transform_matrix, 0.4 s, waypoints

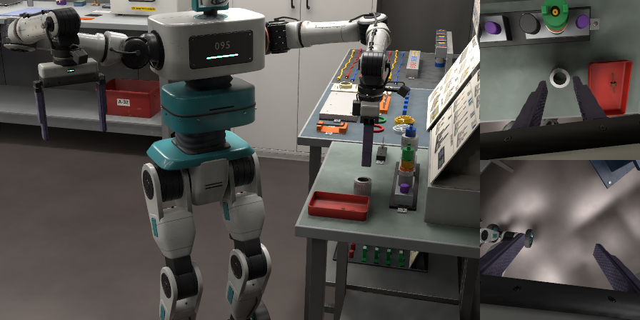R 342 -487 246, 0 0 -100, 0 -100 0, 128. L 535 243 106, 1 0 -100, 79 -61 1, 48. Base. Camera 1883 -815 771, -83 42 -37, 45 89 -1
right matrix: 1.000 -0.001 0.000 0.342 -0.001 -1.000 0.000 -0.487 0.000 0.000 -1.000 0.246; gripper: 0.128
left matrix: 0.609 0.793 0.008 0.535 0.793 -0.609 -0.004 0.243 0.002 0.008 -1.000 0.106; gripper: 0.048
base: 0.000 0.000 0.000

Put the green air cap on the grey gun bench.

right matrix: 1.000 0.000 0.000 0.342 0.000 -1.000 0.000 -0.487 0.000 0.000 -1.000 0.246
left matrix: 0.805 0.594 0.003 0.560 0.594 -0.805 -0.001 0.270 0.002 0.002 -1.000 0.170
base: 0.000 0.000 0.001
